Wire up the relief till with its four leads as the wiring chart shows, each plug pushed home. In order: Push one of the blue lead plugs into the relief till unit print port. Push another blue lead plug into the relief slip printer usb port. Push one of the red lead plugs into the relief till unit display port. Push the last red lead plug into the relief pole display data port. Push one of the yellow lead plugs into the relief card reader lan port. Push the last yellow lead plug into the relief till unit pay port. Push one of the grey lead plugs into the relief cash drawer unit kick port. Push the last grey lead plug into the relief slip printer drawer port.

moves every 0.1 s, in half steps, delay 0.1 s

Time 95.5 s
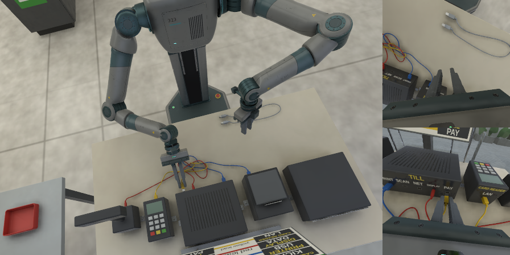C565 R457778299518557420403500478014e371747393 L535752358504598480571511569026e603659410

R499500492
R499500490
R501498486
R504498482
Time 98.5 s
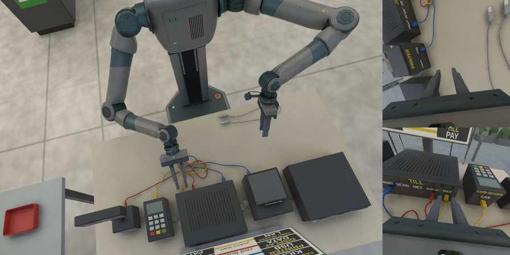C565 R457773298518557420403500478030e370746392 L557757356501589455485545588036e623675435

R511432581505486509500 L549510510481430553500
R534448593511474517500 L545508512483432557500
R567474606518456528500 L541504512484436563500
R590494617523444536500e535466445 L537502513486440567500
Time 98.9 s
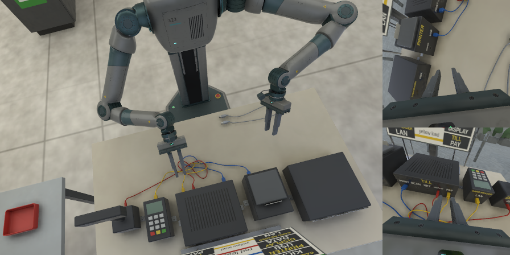C565 R458763311521560423404496471026e366743391 L565760358496583444438542567036e629682451

R605506624526436541500e556462433 L533498513486444567500
R607510628528432543500 L531496515488448567500
R607510630528430543500 L527492514490450571500
R605510632528430543500 L525486516489454575500
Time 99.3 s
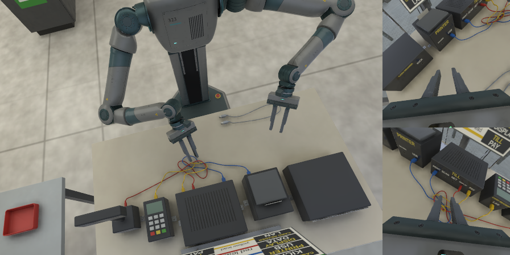C565 R474762331529575440422483440026e374738382 L572760360486574435409515537036e632686467

R605510632528430543500 L522478518491458580500
R601508632528432543500 L520470520491462581500
R597506627528434543500e645456447 L518468518493468578500
R593504623528434541500e644426441 L517470516494472570500
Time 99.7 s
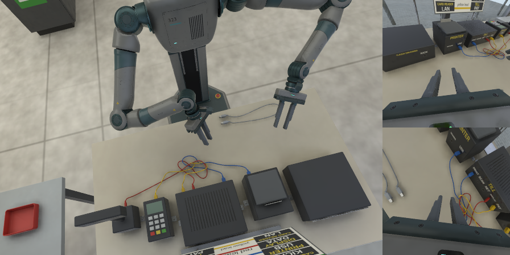C565 R492765353528590465457479412026e394733371 L576757362473561425405473512036e634686482

R590504620526436541500e648400439 L513474513495476558500
R588506620526436541500e655388448 L509480511494482544500
R577514609525442536500e649418475 L503486508496488528500
R564524592521450530500
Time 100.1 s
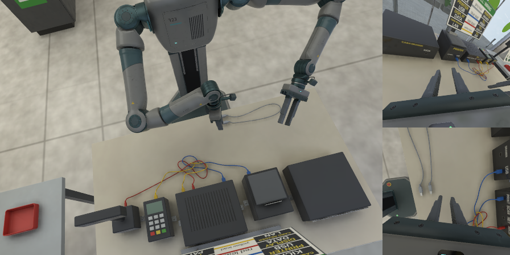C565 R508766374513598488497488401026e419719362 L579753364465547419420440500036e633687491

R542530564516466520500
R521532536509482511500 L496496502500500502500
R505524514
hold
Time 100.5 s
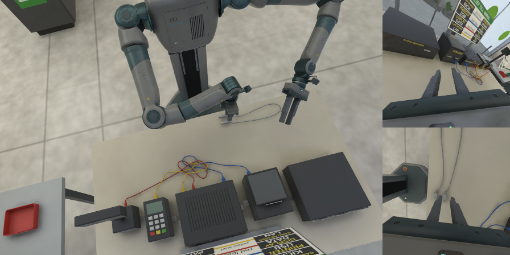C565 R517771386500600499521499402026e436714363 L580752365464544417424436499036e633688492

L498498502
hold
R500498502
hold
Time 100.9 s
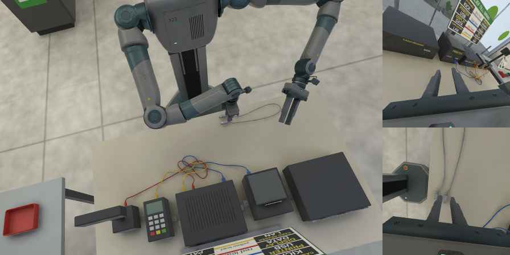C565 R517772387500600500522500402026e436715363 L579752365464544418424435499036e633688492

hold
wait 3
R496500502 L494498503
hold
hold
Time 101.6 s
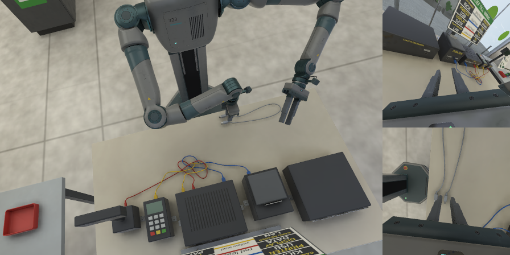C565 R517773387500600500522500402026e436715363 L579752365464544418424435499036e633688492

hold
R484510499
R468522495
R449540491500502500500
R441550491500504500500 L496498502
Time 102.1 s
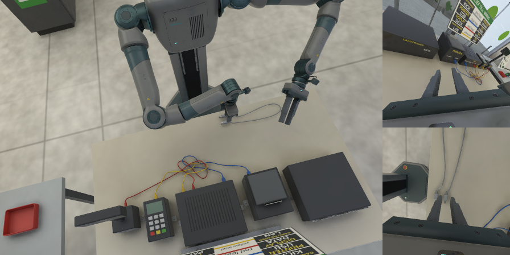C565 R515774386500600500522500402026e434716363 L579752365464544418424435499036e633688492

R449554491
R466550495
R484540499
R494528499
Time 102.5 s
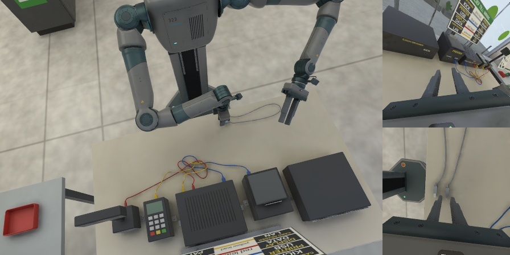C565 R507783384500600500520500402026e425721364 L579752365464544418424435499036e633688492

R498516502
hold
hold
hold
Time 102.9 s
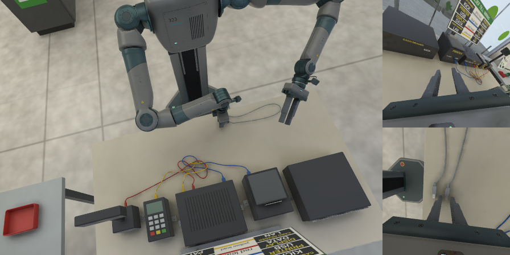C565 R507787384499600500520500402026e424723365 L579752365464544418424435499036e633688492

R498498502500500500474
hold
hold
hold
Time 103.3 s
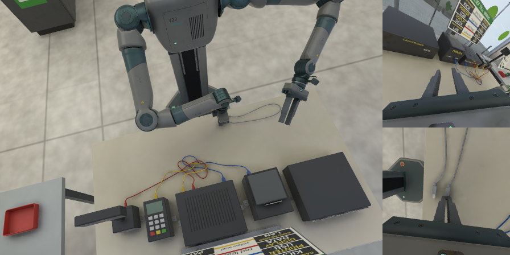C565 R507787384499600500520500402007e424723365 L579752365464544418424435499036e633688492

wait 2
R498484500
R498468500
R502446496498498498500
R507432491495492493500
R524432474489476487500
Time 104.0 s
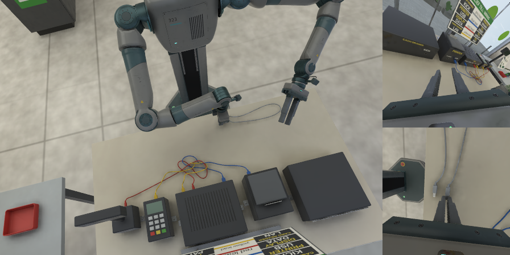C565 R507783384500600500520500402007e425721364 L579752365464544418424435499036e633688492

R544442456482460478500
R564454437475444470500
R575462428469436463500 L496498502500500500495
R577466427468432459500 L484498503e501500492
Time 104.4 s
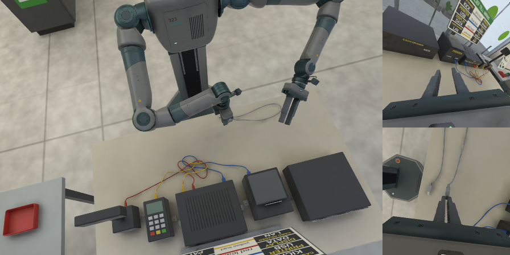C565 R513773378511599492538488408007e424714360 L579752365464544418424435499036e633688492

R577468429468432459500 L468496503
R579468429468430459500 L441496505
R581466429468428459500 L419496505
R583466429466428457500 L401498505
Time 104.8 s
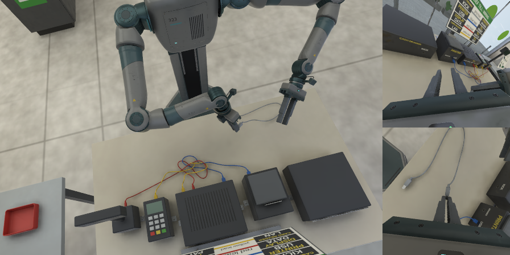C565 R527768365538591484565462434007e418710358 L575752365464544418424435499031e633689491

R581464429466428457500 L398500501
R576466435468430457500 L405506489
R570466440471436461500 L420512475
R555472451477450468500 L441520463
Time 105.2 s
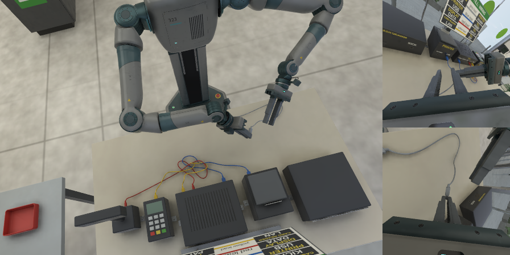C565 R541763354563577490573437474007e413708357 L559752364464544418424435499031e631699486

R539478463482464476500 L460522456
R522486480489480485500e506494499 L474520457
R509490493495490491500e504494498 L481516464
L484512474
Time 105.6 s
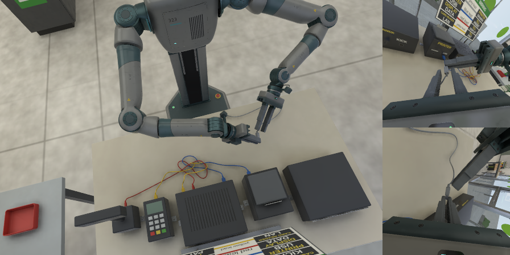C565 R549759346575566500566425499007e414705356 L551756357464544418424435499031e628708477

L489508483
L493504491
L496500498500500498469
hold
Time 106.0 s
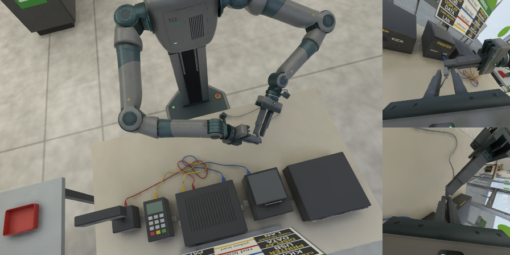C565 R550759346576564500564424501007e414705356 L549758353464544418424435499031e626711473

R498498502
hold
hold
hold
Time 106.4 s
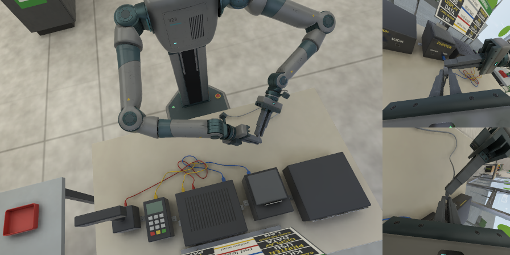C565 R550759346577564501564423501007e414705356 L549758353464544418423436499014e626711473

R498498502498500500519
hold
L498498502
hold
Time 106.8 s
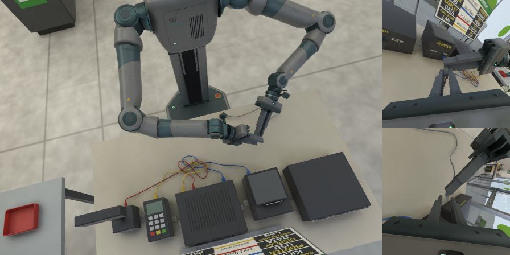C565 R550759346577564500564423501026e414705356 L549758353464544418423436499014e626711473

R494494501
R486488501
R468480497500500502500 L506502499501498494500
R448472495499502506500 L519506492501494484500
R418470495496502518500 L544516478503490466500e499490468
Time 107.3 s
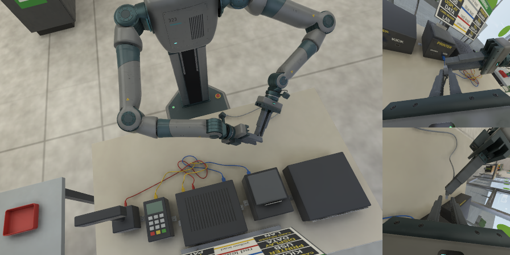C565 R548757346576565500565424502026e412704356 L549758353465544418423436499014e626711473

R386474498493504532500 L574524462505484444500e495490447
R356484499490504547500 L599532453508478428500e490496433
R333492501489506559500 L607534449509476420500e481508424
R321494502486506565500 L601534449509478426500
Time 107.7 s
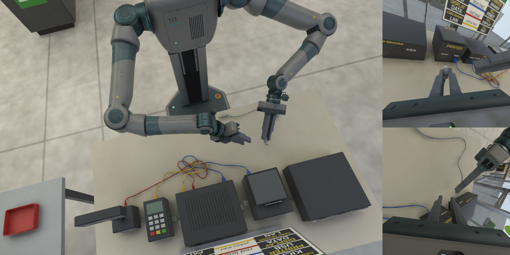C565 R531753345566575496575434502026e402694353 L560762348484553417409459491014e626710466

R315494503486506567500 L587536448508480438500
R319492504486506567500e476402496 L562536453506486456500
R327490503488506565500 L535532463
R351490501489506557500 L516522475501496490500
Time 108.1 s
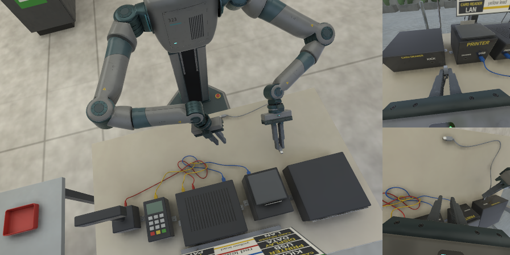C565 R501753345534593487594466504026e394677352 L575769339514558419402495480014e622713455

R383492504492504545500
R421494503495504530500
R458496502
R482498502499502508500
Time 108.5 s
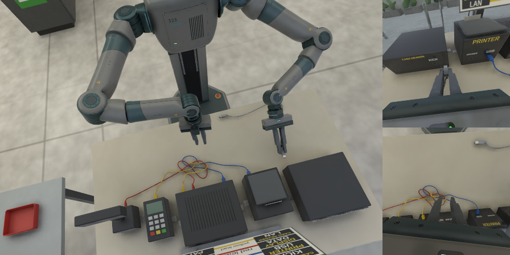C565 R480751345508598481600493502026e392668352 L578772335518557420402499478014e620716453

R494498501500500504500
R498498502
R498498502 L498498502
hold
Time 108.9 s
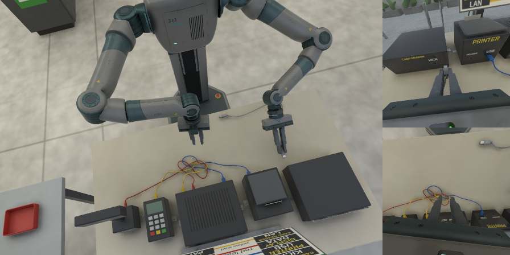C565 R478751345504598480600496501026e393667352 L578772335518557420402499478014e620716452

hold
L510502499
L523510494
L539516491500500498500
L547522490
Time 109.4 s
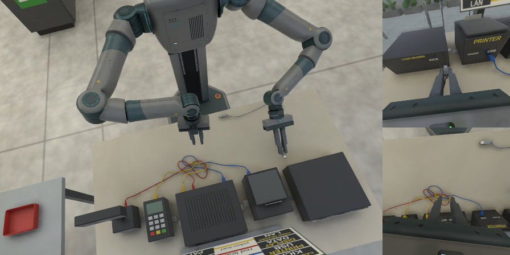C565 R478751345504598480600496501026e393667352 L579773335518557420402499478014e620716453

L551522489e504492504
L547522486e502492500
L535514485
L521506488
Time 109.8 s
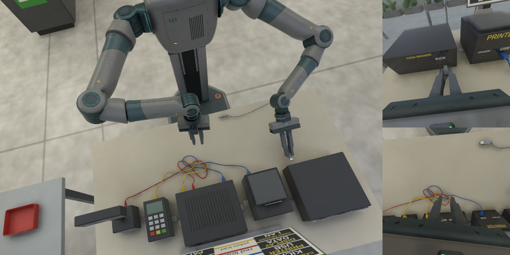C565 R478751345504598480600496501026e393667352 L588777333518557420402500478014e621714454

L509500491
hold
hold
L498496500
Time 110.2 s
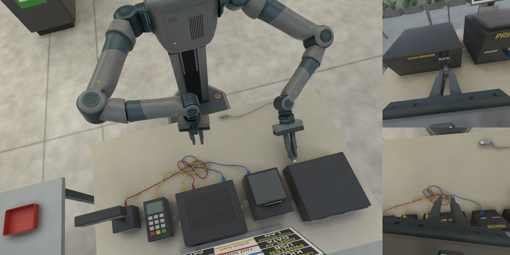C565 R478751345504598480600496501026e393667352 L591778331518557420402500478014e621714454

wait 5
L498496500
hold
hold
L498498500
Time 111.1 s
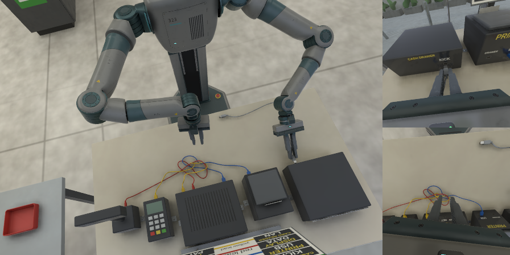C565 R478751345504598480600496501026e393667352 L591778330518557420402500478014e621714454

L498498496
L499496492
L499496488
L501496486
L501498484
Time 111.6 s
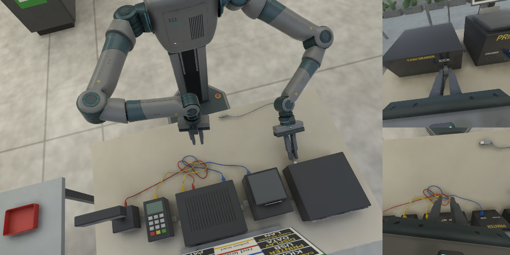C565 R478751345504598480600496501026e393667352 L591778329518557420402500478014e621714453

L503498484
L501496484
hold
hold
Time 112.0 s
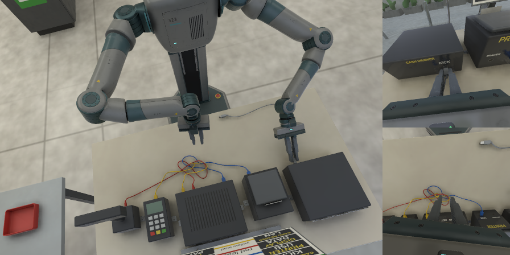C565 R478751345504598480600496501026e393667352 L592778326518557420402500478014e620714451

hold
L501496490
L503496486
L504496482
L504498480
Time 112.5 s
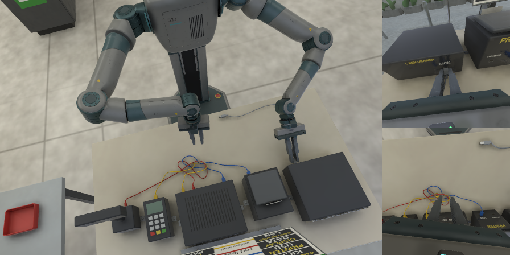C565 R478751345504598480600496501026e393667352 L592778326518558420402500478014e620714450

hold
hold
hold
R509504515502510498500 L501496494
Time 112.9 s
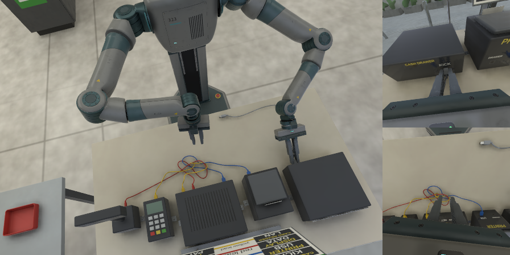C565 R478751345504598480600496501026e393667352 L592778325518558420402500478014e619714449

R521510532502524498500 L498496498
R542518564506548497500 L498496500
R562526592509570495500 L498496502498500500516
R574530613513582493500
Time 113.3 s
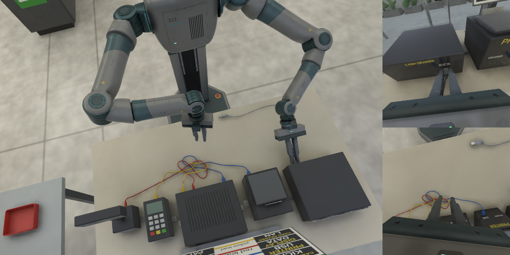C565 R483753351502598482599495484026e397668351 L592778325518558420403500478014e619715450

R579532622513588493500e617548498 L498496504
R583532624513592493500 L495492512
R585534628513594493500 L492482521
R585534626513594493500 L489468537
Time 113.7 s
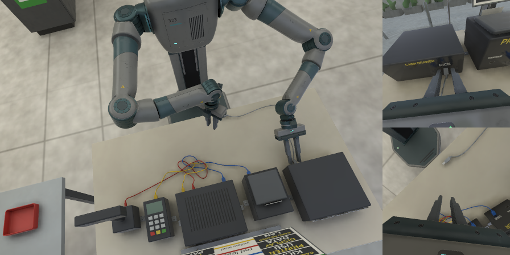C565 R497759371498599489577494437026e416676351 L592778325518557420402500478030e620715450

R582534620513590493500 L488452549e520472526
R573540607513580493500 L485438561e525462532
R560548590511566493500 L482426565500500502506
R539548560507544495500 L477426572499504514500
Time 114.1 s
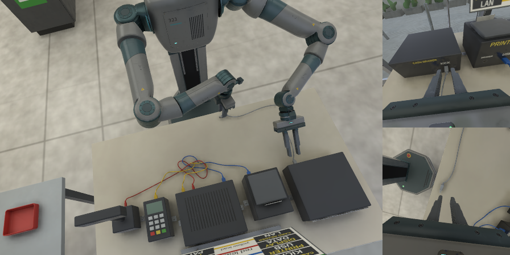C565 R511766391498600497536498407026e435687355 L590770333518557420403500478032e623711455

R519540532 L475430580497508530500
R505524512500508498500 L468444591493516552500
L461454599492520568500
L459458603491524578500
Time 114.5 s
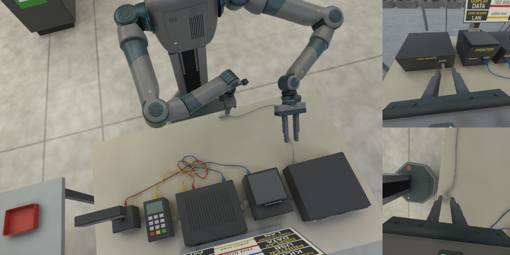C565 R515772396500600499522500403026e440695358 L586759347503557418403481483036e629702468

R498500502 L459458599491524578500
L466464583492520566500
L474474562494516548500
L485486537496510528500
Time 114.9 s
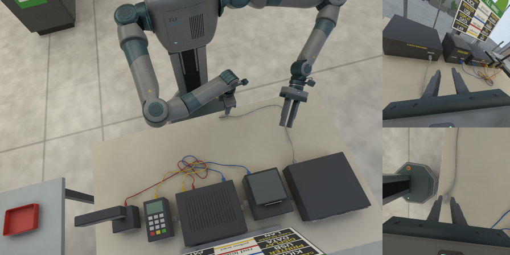C565 R515773397500600499522499403026e440696358 L580753362471548417418443496036e633690488

hold
hold
L496498504
hold
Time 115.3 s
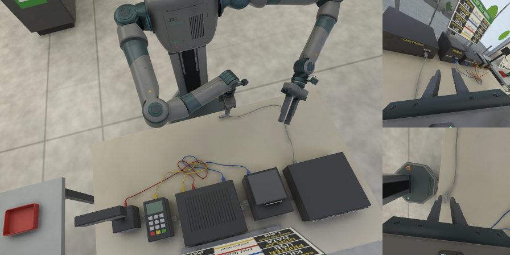C565 R515773397500600499522499403026e440696358 L579752365464544417423436499036e633688493

hold
R484510499500502500500
R470524495
R451542490500504500500
R445550489
R453554490
